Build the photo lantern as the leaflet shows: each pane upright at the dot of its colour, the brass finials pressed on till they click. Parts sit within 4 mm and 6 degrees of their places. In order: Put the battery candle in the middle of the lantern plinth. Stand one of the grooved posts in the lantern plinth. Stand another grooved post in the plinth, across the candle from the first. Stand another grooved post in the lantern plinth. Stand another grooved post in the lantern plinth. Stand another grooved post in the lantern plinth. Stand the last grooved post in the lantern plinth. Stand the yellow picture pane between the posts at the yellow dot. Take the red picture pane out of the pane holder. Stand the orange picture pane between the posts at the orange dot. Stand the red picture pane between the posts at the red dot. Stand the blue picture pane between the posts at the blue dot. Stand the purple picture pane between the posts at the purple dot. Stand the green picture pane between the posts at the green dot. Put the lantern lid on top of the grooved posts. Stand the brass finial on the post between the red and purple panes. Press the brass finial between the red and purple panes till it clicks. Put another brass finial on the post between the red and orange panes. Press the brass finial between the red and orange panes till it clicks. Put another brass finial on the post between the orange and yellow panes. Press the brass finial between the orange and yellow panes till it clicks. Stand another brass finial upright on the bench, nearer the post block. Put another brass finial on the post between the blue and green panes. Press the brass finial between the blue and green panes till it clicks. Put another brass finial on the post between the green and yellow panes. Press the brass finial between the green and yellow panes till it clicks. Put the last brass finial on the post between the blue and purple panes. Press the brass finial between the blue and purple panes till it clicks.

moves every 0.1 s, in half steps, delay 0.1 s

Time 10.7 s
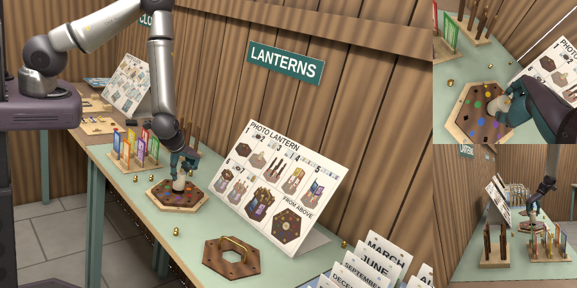C522 R492641518501600503561496579021t515520624i515568625m506544570r490540562l481536559e460508517

R498504498
hold
hold
R500502502498500500500
R500504504
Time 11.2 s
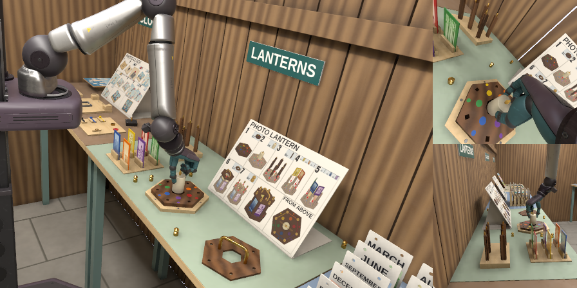C522 R492642518502600503561497579021t515520624i515568625m506544570r490540562l481536559e460509517

hold
R498502502
R498502500
R498504500
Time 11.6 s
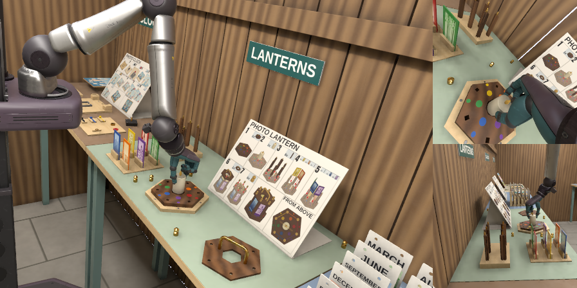C522 R492643519501600502561497579021t515520624i515568625m506544570r490540562l481536559e461509517

R498506500
R498508500
R498512498
R498516498
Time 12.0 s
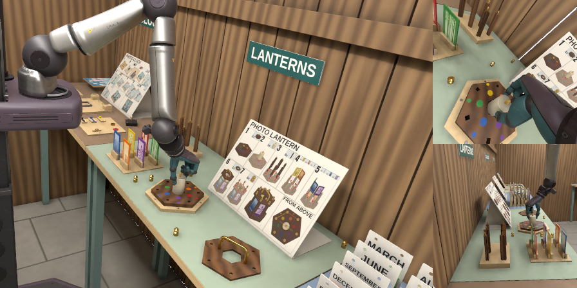C522 R492644519501600502561497579021t515520624i515568625m506544570r490540562l481536559e462511517

R498518498
R498516500
R498512500
R498508500
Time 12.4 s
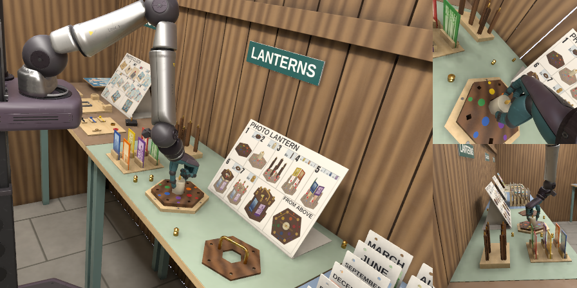C522 R492648519501600503561497579021t515520624i515568625m506544570r490540562l481536559e463514517

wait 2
Rt501517497i502484496l500499501
Rt501506499i501495499
Rt500499500i500501500l500501500
Rt500497500i500503500l500501499
R498500498t500495500i500505500
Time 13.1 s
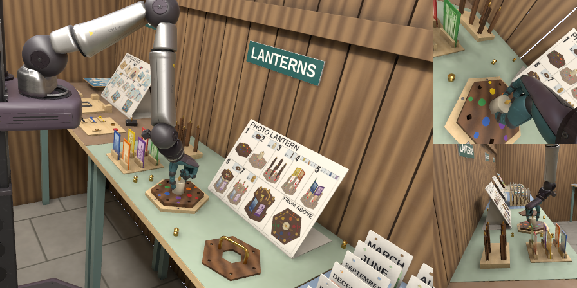C522 R492648519501600503561497579025t515517624i515570625m506544570r490540562l480536559e463514517

Rt500490500i500514500m500500502r500500502l500501500
Rt500493500i500512500
Rt500497500i500507500m500500503l500501500
Rt500501500m500500503r500500502l500501500
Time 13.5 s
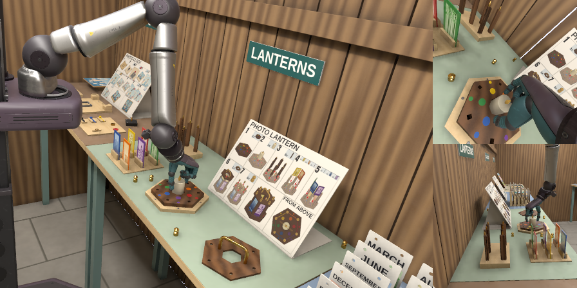C522 R492648519501600503561497579038t515510624i515582625m506544573r490540564l479537559e463514517

Rr500500502l500501500
Rl500501500
Rr500500501l500501500
R498494500l500501501
R498474500
R498450500
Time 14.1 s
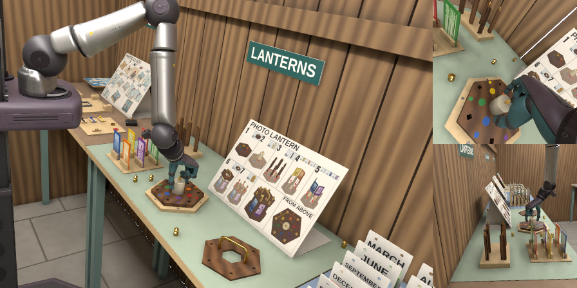C522 R492646519502600503561497579037t515511624i515582625m506544574r490540566l479539560e463513517

R498430498
R498426498
R498446500
R498472500
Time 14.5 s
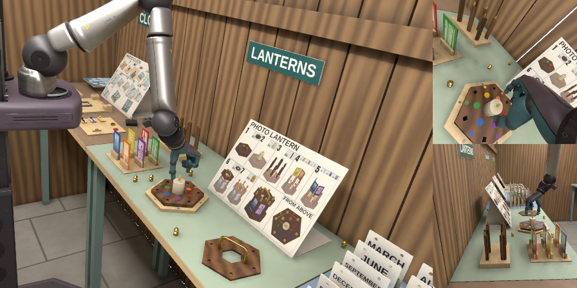C522 R492635519502600503561497579037t515511624i515582625m506544574r490540566l479539560e456503517

hold
hold
hold
R498494498
R498484498e501486508
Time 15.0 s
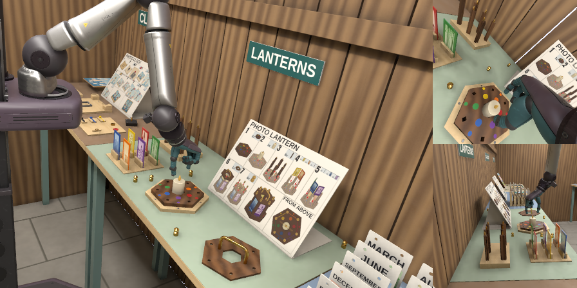C522 R492634519501600502561497579037t515511624i515582625m506544574r490540566l479539560e455502517

R498466498e501470508
R498450500e499452506
R498438500e492440501
R498438500e494442501
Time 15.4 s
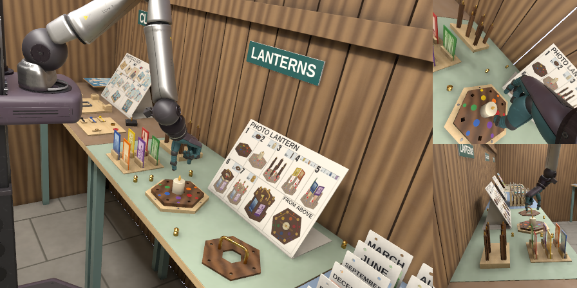C522 R492625519502600503561497579037t515511624i515582625m506544574r490540566l479539560e455495518

R498444498e498446500
R498448498e500448500
R498450498e502452500
R498448500e500450500
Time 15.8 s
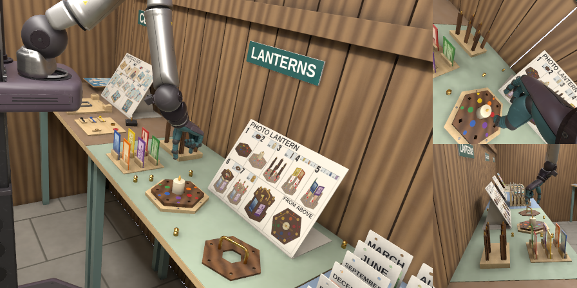C522 R492617519501600502561497579037t515511624i515582625m506544574r490540566l479539560e454486518

R498450500e502450502
R498452500e504452502
R498462498e510460501
hold
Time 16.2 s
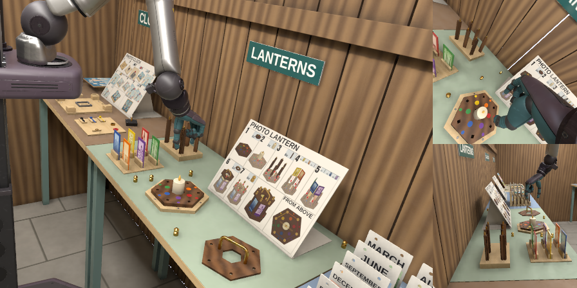C522 R492609519501600502561497579037t515511624i515582625m506544574r490540566l479539560e455477518

hold
hold
R498496500
hold
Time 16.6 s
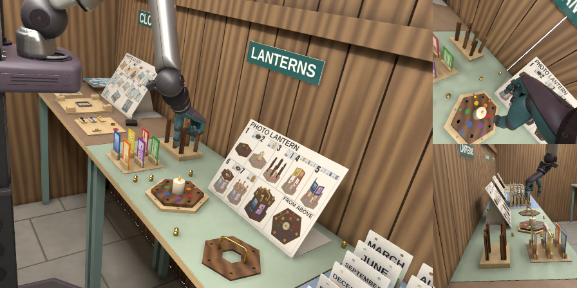C522 R492608519501600503561497579037t515511624i515582625m506544574r490540566l479539560e456476518

hold
hold
R496500524500502500500t500510500i500489500
R495502553t500503500i500496500l500500499
R490504587500502500500t500511499i500490499m500500498r500500498l500501498
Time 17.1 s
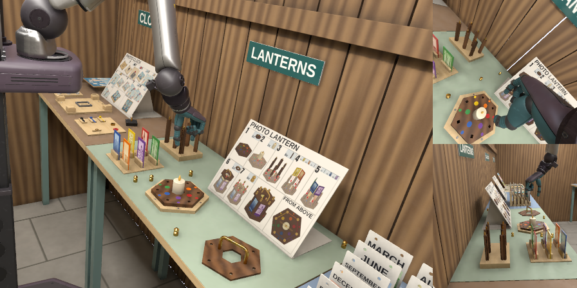C522 R492608521501600503561497579030t515515625i515577626m506544574r490540566l479539560e455476520

R488504610500502498500t500503500i500496500m500499500r500500501l501500500
R485504622500504498500t500503500m500500501r500500501
R486504626t500499500m500500501r500500501l500500501
R484506628500504500500t501509498i501491498m500500499r500500499l500500499
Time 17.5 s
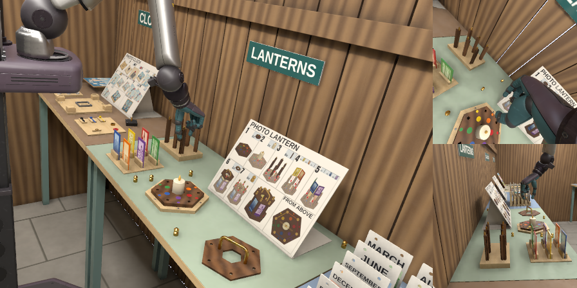C522 R490609542502600502563497578023t515520624i515572626m506543574r490540566l479539560e451475530

R486506628t500503500i500499500m499500500r500500499l500501500
R486506628500504500500t500506499i500493499m500500499l500500499
R486504626t499498501i499504501m500500501r500500501l500500501
R486506626500504498500e461514578
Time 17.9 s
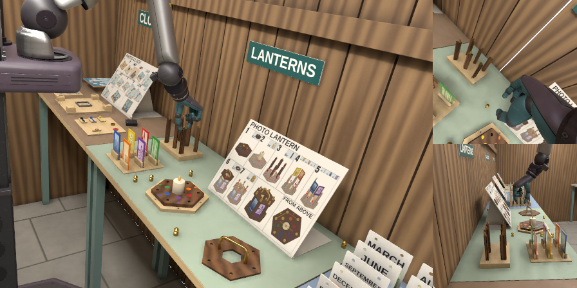C522 R488611562502600502564497577015t516525624i516567625m506543573r490540565l479539559e446476542

R487508620e463518576
R489516595e472524567
R492522565502502500500
R495518533
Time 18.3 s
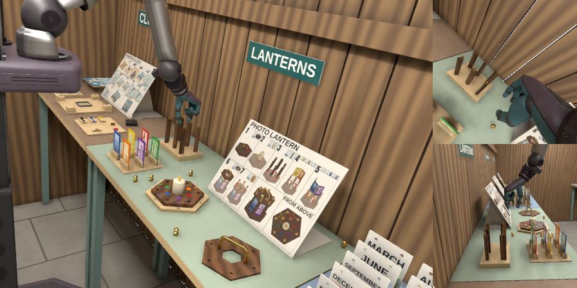C522 R486613582502600502565497576019t515523624i515571626m506543574r490540566l479539560e441479553

hold
hold
hold
hold
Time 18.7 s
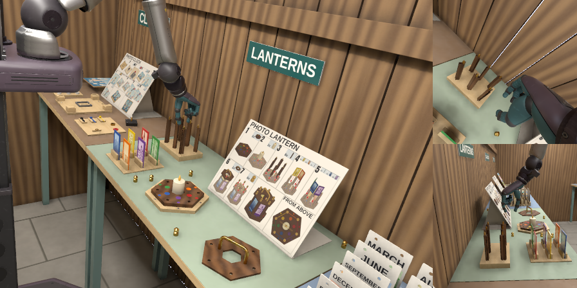C522 R486615585502600503566497575019t515523624i515571626m506543574r490540566l479539560e441481555

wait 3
R500498496
hold
hold
R494486517500496500500
R488474541500492500500
R480456570500486500500
R474450587500482498500
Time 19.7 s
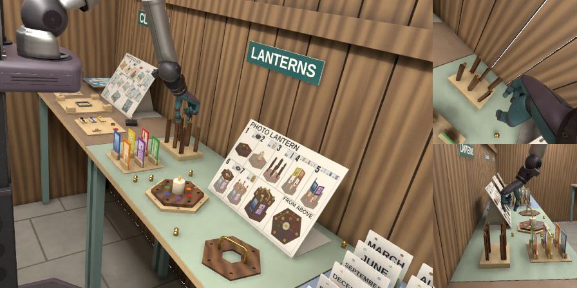C522 R485611591502600503563497578019t515523624i515571626m506543574r490540566l479539560e439478554

R470460593500480498500
R472486591500482500500
R479530572502482500500
R485570550502482500500
